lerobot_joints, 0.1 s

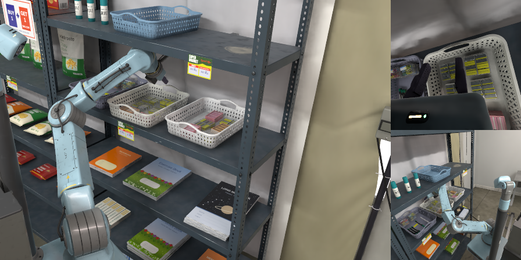R joints 105 -65 53 86 61 107 120, 557 294 106, 70 25 -67, 21 -97 -15, 51. Torso joints 389. Base. Camera -257 -761 574, 61 65 -45, 74 -67 5
{"j1.pos": 104.6, "j2.pos": -64.7, "j3.pos": 53.3, "j4.pos": 86.3, "j5.pos": 61.4, "j6.pos": 106.9, "j7.pos": 119.7, "grip.pos": 71, "t1.pos": 389.3, "forward.pos": 0.0, "left.pos": 0.0, "turn_left.pos": 0.0}

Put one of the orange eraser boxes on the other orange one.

{"j1.pos": 107.9, "j2.pos": -60.8, "j3.pos": 56.3, "j4.pos": 90.0, "j5.pos": 59.8, "j6.pos": 106.3, "j7.pos": 112.5, "grip.pos": 71, "t1.pos": 389.4, "forward.pos": 0.0, "left.pos": 0.1, "turn_left.pos": 0.0}
